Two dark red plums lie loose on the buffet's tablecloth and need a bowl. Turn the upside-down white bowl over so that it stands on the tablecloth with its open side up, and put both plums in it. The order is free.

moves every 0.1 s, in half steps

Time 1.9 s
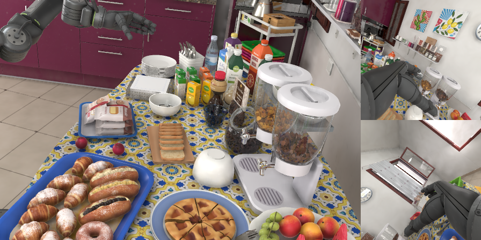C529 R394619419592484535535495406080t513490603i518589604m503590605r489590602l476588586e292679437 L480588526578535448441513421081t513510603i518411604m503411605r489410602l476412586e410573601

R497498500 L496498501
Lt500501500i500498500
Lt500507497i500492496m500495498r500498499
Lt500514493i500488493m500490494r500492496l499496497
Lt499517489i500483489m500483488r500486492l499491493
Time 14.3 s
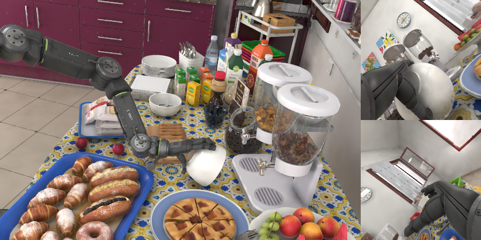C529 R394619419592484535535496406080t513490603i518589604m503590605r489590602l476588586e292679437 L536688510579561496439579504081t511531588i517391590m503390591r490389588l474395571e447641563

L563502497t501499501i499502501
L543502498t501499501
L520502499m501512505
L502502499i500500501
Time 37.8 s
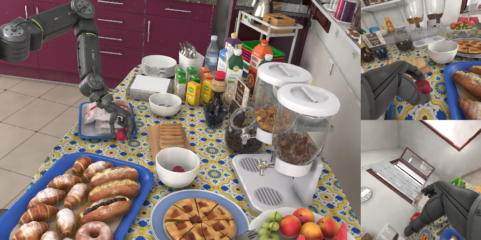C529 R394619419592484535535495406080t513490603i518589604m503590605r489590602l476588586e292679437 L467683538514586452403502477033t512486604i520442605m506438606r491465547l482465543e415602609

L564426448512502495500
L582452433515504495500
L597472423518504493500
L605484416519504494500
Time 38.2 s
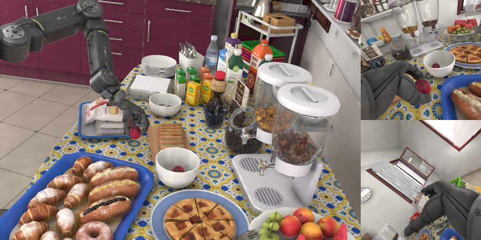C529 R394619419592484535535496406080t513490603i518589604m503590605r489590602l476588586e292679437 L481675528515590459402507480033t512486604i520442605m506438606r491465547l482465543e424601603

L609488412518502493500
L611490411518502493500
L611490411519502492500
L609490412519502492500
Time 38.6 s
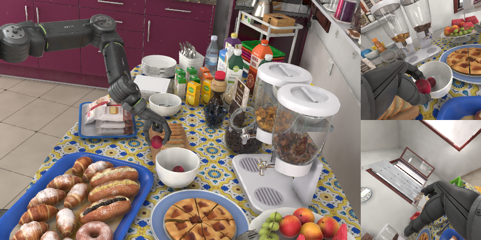C529 R394619419592484535535496406080t513490603i518589604m503590605r489590602l476588586e292679437 L500674513517594469402511482033t512486604i520442605m506438606r491465547l482465543e439611591

L607492416519502492500t502488498r500499499
L591492428516502494500
L568492445513502494500
L544494465
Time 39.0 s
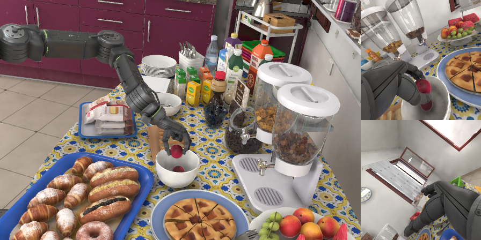C529 R394619419592484535535496406080t513490603i518589604m503590605r489590602l476588586e292679437 L515673502518596477402515485033t514486604i520442605m506438606r491464547l482465543e448619575

hold
hold
hold
hold
L499510498
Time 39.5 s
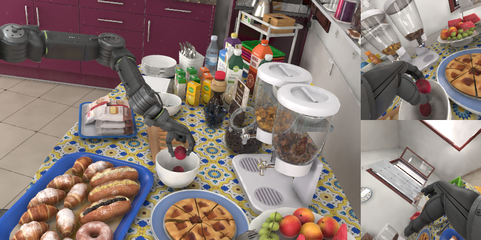C529 R394619419592484535535496406080t513490603i518589604m503590605r489590602l476588586e292679437 L517673501519596478402516485033t514486604i520442605m506439606r491464547l482465543e449621572

L499526498
L497554500
L496578501t500489498
L496588501
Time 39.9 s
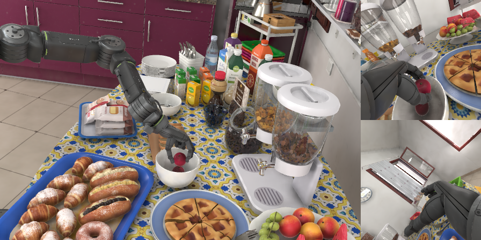C529 R394619419592484535535496406080t513490603i518589604m503590605r489590602l476588586e292679437 L517681501519596478402516485033t514486604i520442605m506439606r491464547l482465543e449623571

L496586501
L497572500
L496556501t500491499i499503500m500505499
L497538500t500497500i500501500m500502500
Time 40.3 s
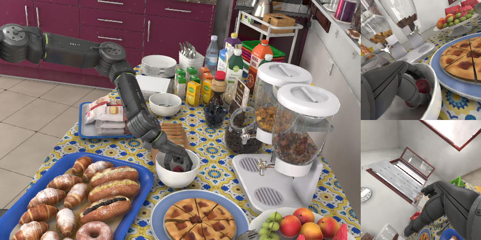C529 R394619419592484535535496406080t513490603i518589604m503590605r489590602l476588586e292679437 L517694501519596478402516485033t513486604i520441605m506438606r491464547l482465543e450628568

L496522501t500501500i500499500m500499500
Lt500501500m500499500
Lt500501500i500498500m500498500
L497498500t500502500i500497500m500498500
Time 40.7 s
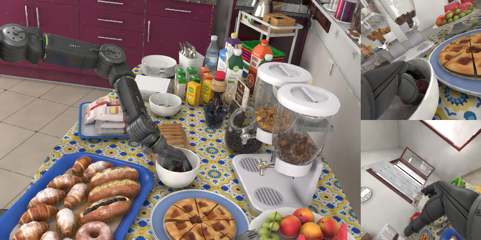C529 R394619419592484535535496406080t513490603i518589604m503590605r489590602l476588586e292679437 L517697501520596478402516485037t513488604i520440605m506436606r491464547l482465543e450629567

Lt500505500i500493500m500493499r500501501l500500501
Lt500506500i500491500r500502503l500501503
Lt500503500r500501505
Lt499500500l501501504
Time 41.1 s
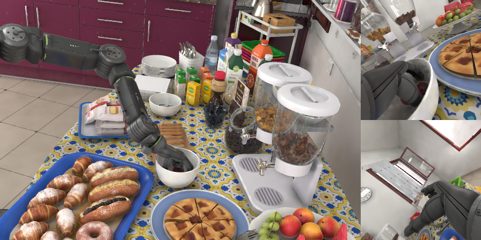C529 R394619419592484535535496406080t513490603i518589604m503590605r489590602l476588586e292679437 L517698500520596478403516485050t513493604i520431605m506430605r492466550l482466546e450630567

Lr500500502l501501503
L498496501r500500502l500501503
L498484501t500499500e504486499
L498466501r500500502e502482506
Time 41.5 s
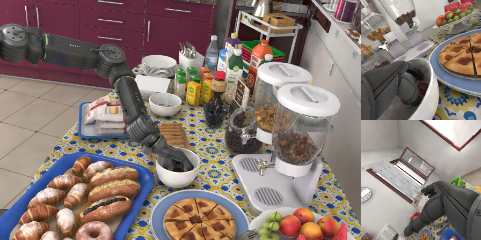C529 R394619419592484535535496406080t513490603i518589604m503590605r489590602l476588586e292679437 L517697501519596478402516485050t513492604i520430605m506429605r492466553l482467549e450629567

L497434500r500500502e502470514
L496408501t500503500i500497500m500497500l501500501
L487388503499500496500t500508500i500491500m500492500
L475380505498500488500t500513500i499486500m500487500r500500501
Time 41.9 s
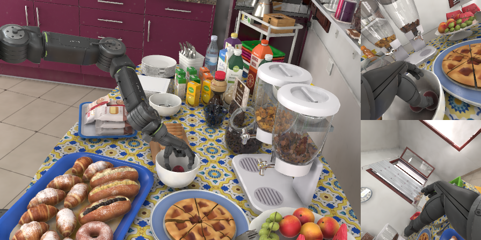C529 R394619419592484535535496406080t513490603i518589604m503590605r489590602l476588586e292679437 L517684501520595478403517485056t512495605i520426605m506426605r492466555l482467550e450623570

L457382511496500480500t500516499i499485499m500484500
L439388515494500471500
L426396518491500465500i500495499
L422408516490500464500
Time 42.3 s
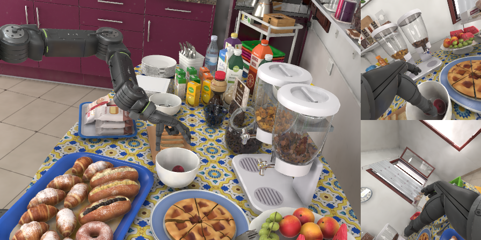C529 R394619419592484535535496406080t513490603i518589604m503590605r489590602l476588586e292679437 L509665503534591475406531484081t512510603i520411604m506411605r492466556l482467550e446617580

L435428513493500470500
L452448509493500477500
L473470505
hold
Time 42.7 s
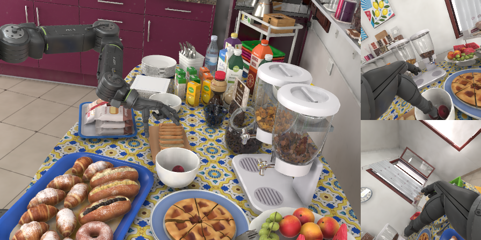C529 R394619419592484535535496406080t513490603i518589604m503590605r489590602l476588586e292679437 L501655505547584472412544482081t512511603i520410604m506410605r492466556l482467550e442614585

hold
hold
hold
hold
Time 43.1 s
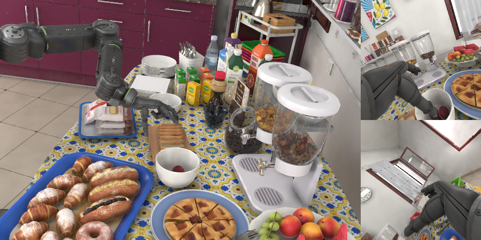C529 R394619419592484535535496406080t513490603i518589604m503590605r489590602l476588586e292679437 L500654505547583472412544482081t512511603i520410604m506410605r492466556l482467550e442614586

hold
hold
hold
hold
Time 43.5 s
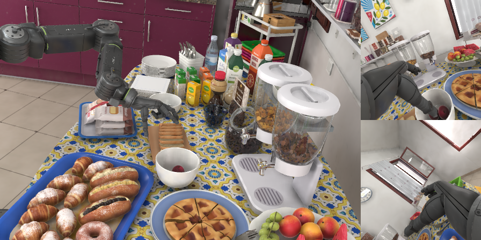C529 R394619419592484535535496406080t513490603i518589604m503590605r489590602l476588586e292679437 L500655505547583472412544482081t512511603i520410604m506410605r492466556l482467550e442614586

done
